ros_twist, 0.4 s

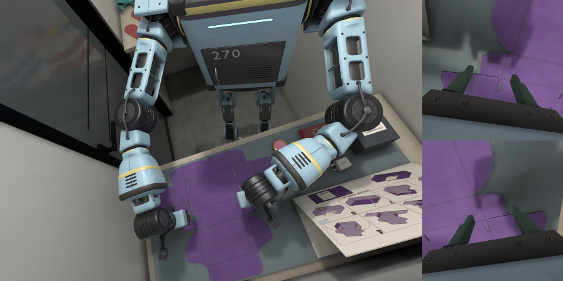R 618 -217 62, -2 6 -100, 32 -95 -6, 76. L 526 38 63, 1 -5 -100, 33 -94 6, 76. Base. Camera 601 33 798, -37 -20 -91, -7 98 -19

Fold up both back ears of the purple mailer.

right_twist: {linear: {x: 0.000, y: 0.008, z: -0.059}, angular: {x: 0.00, y: 0.00, z: 0.00}}
right_gripper: {position: 0.076}
left_twist: {linear: {x: 0.007, y: -0.013, z: -0.062}, angular: {x: 0.00, y: 0.00, z: 0.00}}
left_gripper: {position: 0.076}
cmd_vel: {linear: {x: 0.000, y: 0.000}, angular: {z: 0.000}}
